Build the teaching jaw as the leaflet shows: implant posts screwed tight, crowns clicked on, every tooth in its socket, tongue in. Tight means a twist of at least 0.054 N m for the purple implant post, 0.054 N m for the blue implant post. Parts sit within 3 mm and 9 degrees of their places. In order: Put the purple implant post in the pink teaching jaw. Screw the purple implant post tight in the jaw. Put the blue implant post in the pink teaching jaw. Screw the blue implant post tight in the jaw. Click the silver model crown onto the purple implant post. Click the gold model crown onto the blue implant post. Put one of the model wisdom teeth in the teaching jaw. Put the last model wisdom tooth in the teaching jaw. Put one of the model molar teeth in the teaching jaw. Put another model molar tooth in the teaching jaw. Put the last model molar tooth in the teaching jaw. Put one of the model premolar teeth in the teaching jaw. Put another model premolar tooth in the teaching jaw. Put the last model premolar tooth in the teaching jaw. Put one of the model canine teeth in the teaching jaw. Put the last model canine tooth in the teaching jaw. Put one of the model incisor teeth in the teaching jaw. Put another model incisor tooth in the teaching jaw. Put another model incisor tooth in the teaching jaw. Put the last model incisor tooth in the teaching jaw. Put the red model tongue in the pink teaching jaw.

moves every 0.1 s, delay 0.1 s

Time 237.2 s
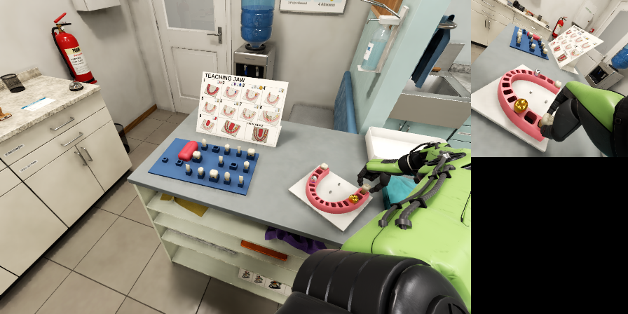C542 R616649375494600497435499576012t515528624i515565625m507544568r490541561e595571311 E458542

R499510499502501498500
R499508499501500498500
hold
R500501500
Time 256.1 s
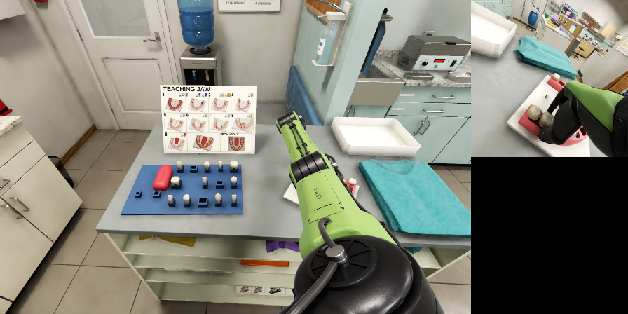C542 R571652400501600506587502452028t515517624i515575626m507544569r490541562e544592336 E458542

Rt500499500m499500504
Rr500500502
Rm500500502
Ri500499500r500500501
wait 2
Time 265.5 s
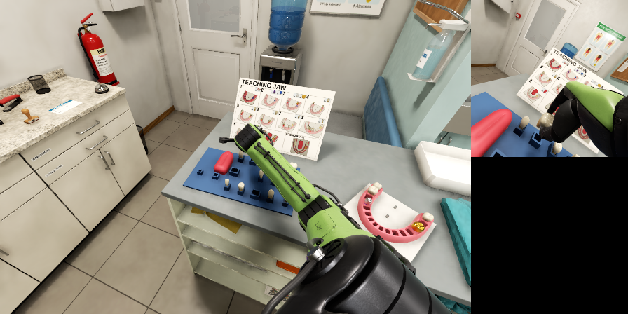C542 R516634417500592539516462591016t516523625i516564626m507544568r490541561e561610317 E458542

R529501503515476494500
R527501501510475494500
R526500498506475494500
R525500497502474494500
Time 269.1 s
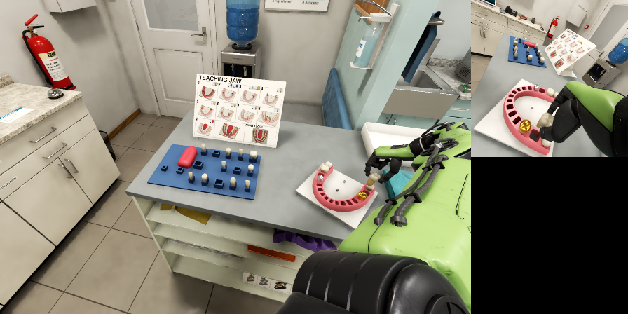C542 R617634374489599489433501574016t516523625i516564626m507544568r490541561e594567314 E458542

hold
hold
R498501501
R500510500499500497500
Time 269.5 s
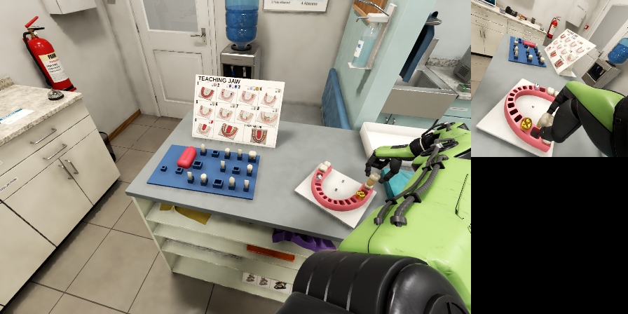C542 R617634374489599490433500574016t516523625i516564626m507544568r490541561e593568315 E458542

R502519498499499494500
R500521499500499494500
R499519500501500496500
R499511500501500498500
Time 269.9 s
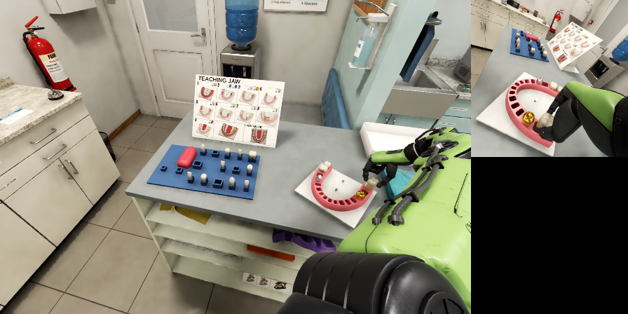C542 R617641374496599489432506573016t516523625i516564626m507544568r490541561e593568314 E458542

hold
hold
hold
hold
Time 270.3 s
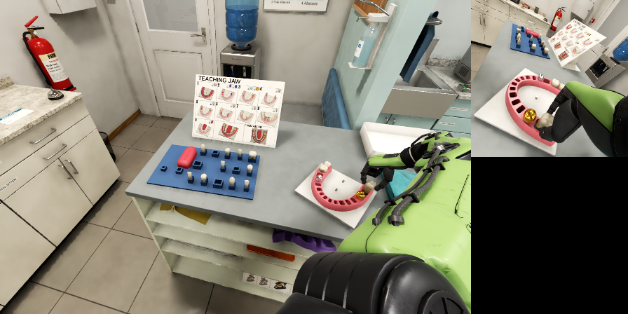C542 R617643374497599490432506573016t516523625i516564626m507544568r490541561e593568314 E458542

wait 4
R499501500501501500500
R498504501502501501500
R498509500502501500500
R499512499501500499500
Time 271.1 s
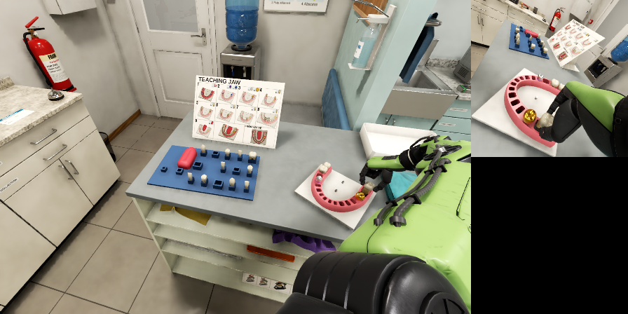C542 R616646374497600492433504574016t516523625i516564626m507544568r490541561e594569313 E458542

R500513499501500498500
R499512499502500498500
R499510499
R499508499502500499500
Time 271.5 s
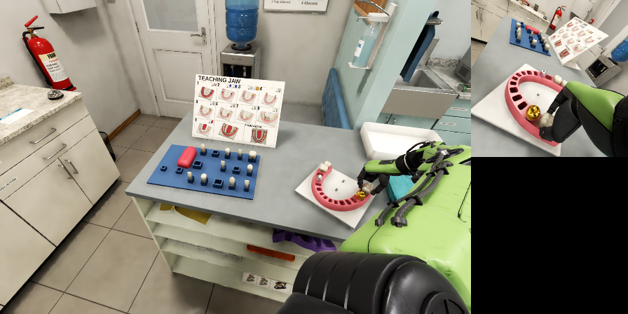C542 R616650374499600494433504574016t516523625i516564626m507544568r490541561e595569312 E458542

R500504499501500499500
hold
R500500500
hold
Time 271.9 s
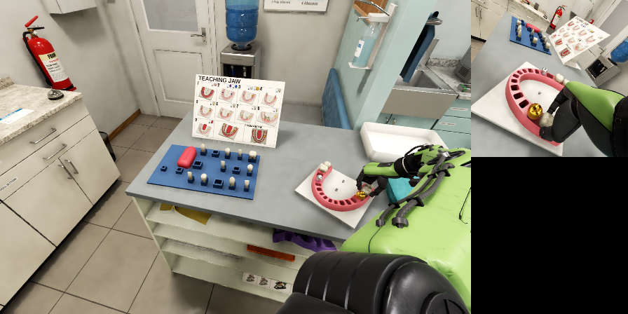C542 R616652374500600495433504574016t516524625i516564626m507544568r490541561e595570311 E458542

hold
Rt501504499i500496499
Rt500501500i500499500
Rt500499500i500501500
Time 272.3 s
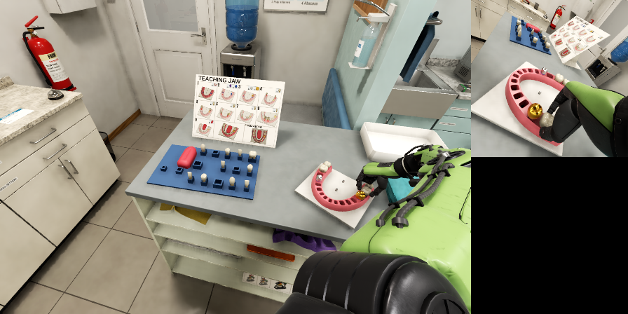C542 R616652374500600495433504574016t516523624i515565626m507544568r490541561e595570311 E458542

Rt500498500i500502500
Rt500496500i500503500
Rt500495500i500504500
Rt500491500i500512499m500500502r500499502
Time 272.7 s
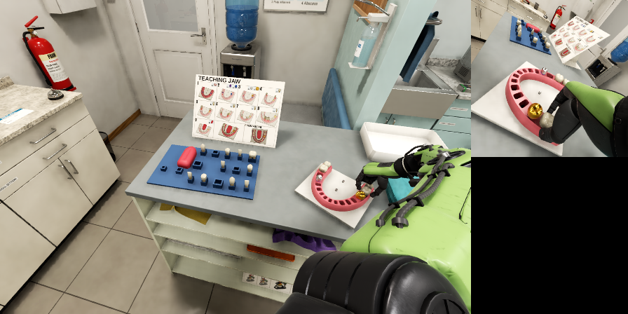C542 R616652374500600495433504574022t516520625i515569626m507544568r490541561e595570311 E458542

Rt500495500i500510499m500501503r500499504
Rt500499500i500506499m500500505r500499504
hold
Rm499500503
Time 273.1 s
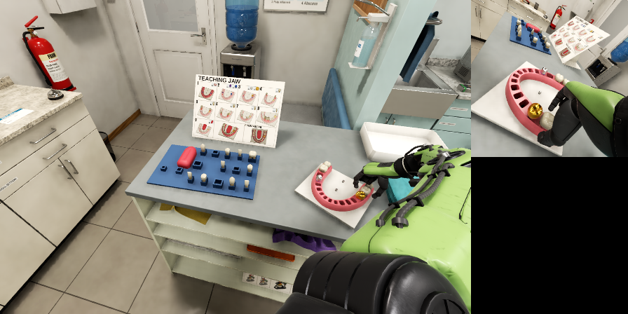C542 R616652374500600495433504574030t516516625i515578625m507544573r490540565e595570311 E458542

Rt499501500r500500501
R500499500m500500501
hold
R500498500
R500491500499500502500
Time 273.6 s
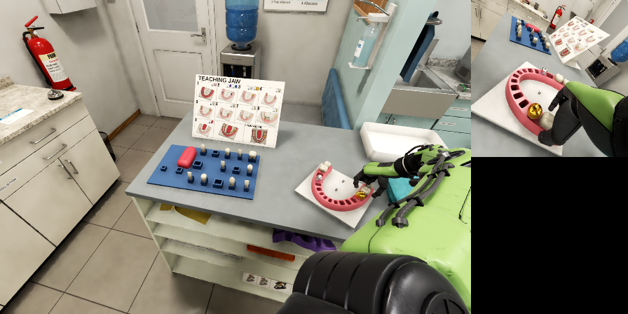C542 R616651374500600495433504574030t515516625i515578625m506544574r490540566e595570311 E458542

R500482500497500503500
R500468501495500505500
R496459504495499507500
R481466517500497507500
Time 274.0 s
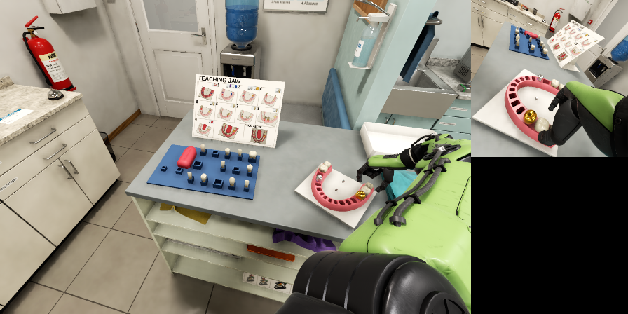C542 R616639375493599489433503574029t515516625i515578625m506544574r490540566e593567314 E458542

R465479530506494506500
R455491537510493505500
R451498538512494504500
R449500537514495504500
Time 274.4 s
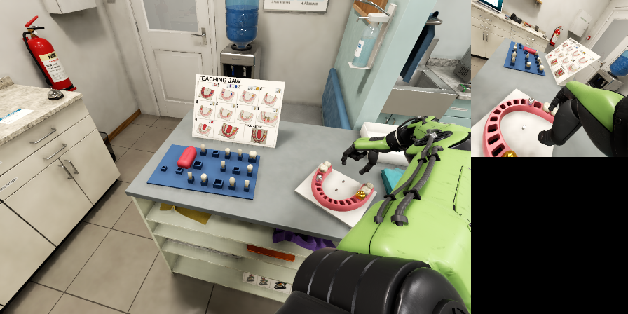C542 R598634390486599500426489567029t515516625i515578625m506544574r490540566e590564319 E458542

R449500535515497504500
R448500534516500505500
R448500534517502505500
R448501534519506505500
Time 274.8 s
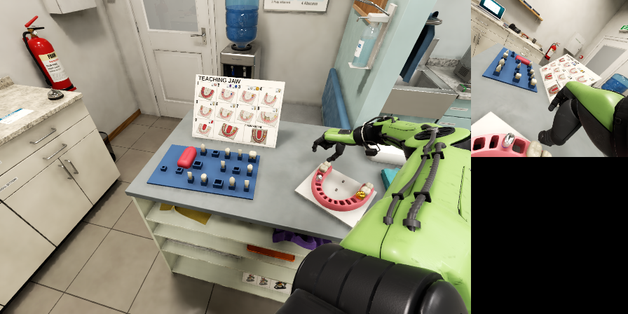C542 R578633404480596519426473562029t515516625i515578625m506544574r490540566e589564320 E458542

R449502533519510506500
R451502531518515506500
R454502530517519506500
R458501528514522506500
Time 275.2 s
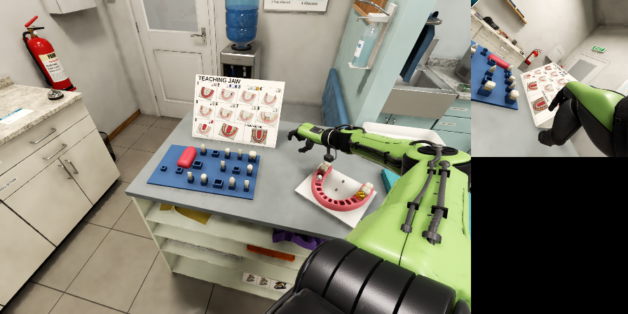C542 R554633420480584550443449564029t515516625i515578625m506544574r490540566e589576317 E458542

R461501526510524506500
R464501523505526506500
R464501522501527506500
R463501520496526505500
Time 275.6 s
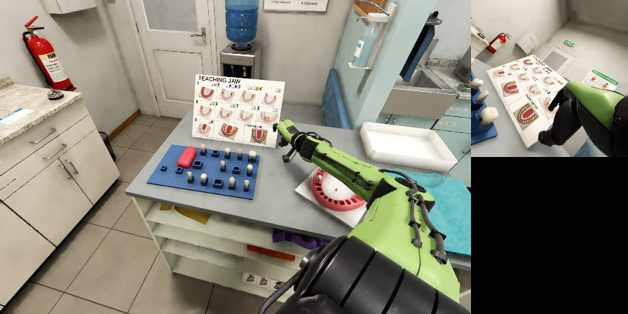C542 R540633431495578562474439575029t515516625i515578625m506544574r490540566e577597317 E458542

R461500517490525505500
R458499512484522504500
R456497506479519503500
R452498496473515501500
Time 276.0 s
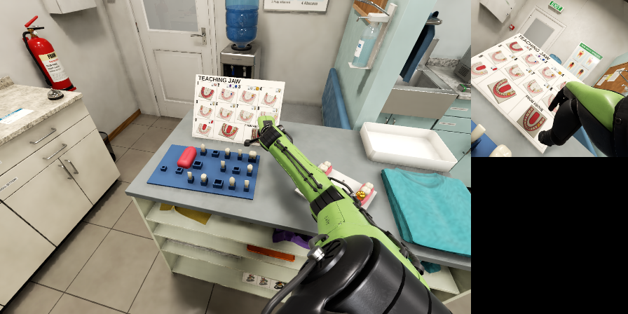C542 R525634435506588547502453588029t515516625i515578625m506544574r490540566e557607323 E458542

R451498486469510500500
R456497480472504500500
R466497480478501500500
R482499487487500500500
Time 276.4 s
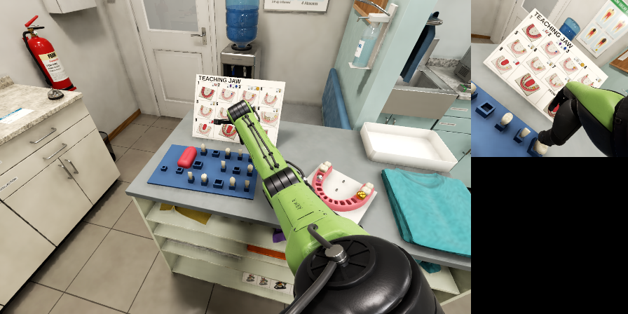C542 R505633427509600503513495599029t515516625i515578625m506544574r490540566e526600334 E458542

R494499495495500500500
hold
hold
B500500499
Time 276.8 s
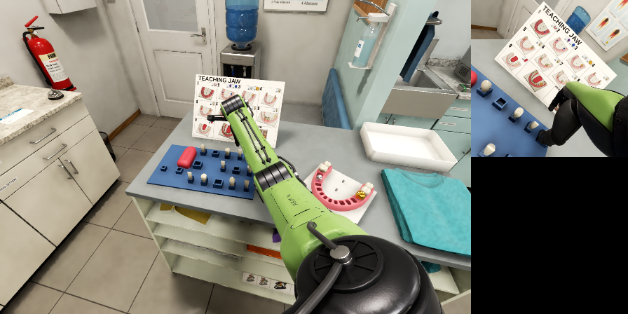C542 R503633426509600499513500599029t515516625i515578625m506544574r490540566e523599335 E458542

B501500490
B503500476
R502500500 B505500467
B504500474
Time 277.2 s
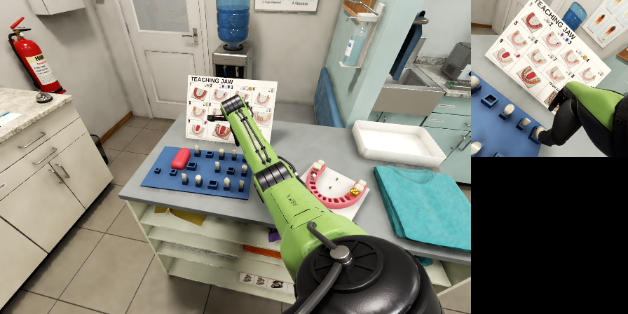C542 R503633426509600499513500599029t515516625i515578625m506544574r490540566e524599335 E458542

B502500489
hold
R498499499
hold
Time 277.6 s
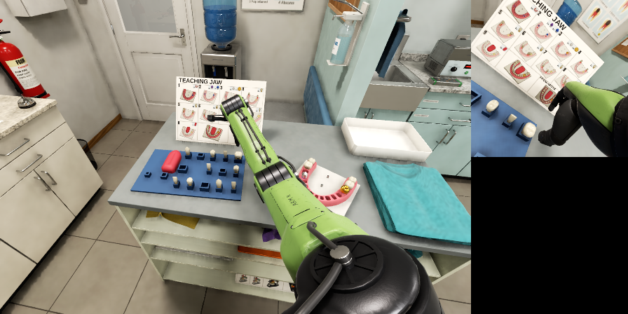C542 R503633426509600499513500599029t515516625i515578625m506544574r490540566e524599335 E458542

hold
hold
R499500499
hold
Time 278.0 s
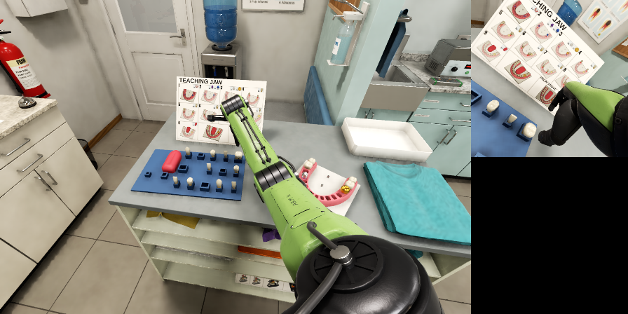C542 R503633426509600499513500599029t515516625i515578625m506544574r490540566e524599335 E458542

hold
hold
R500518500
R500535499500499501500
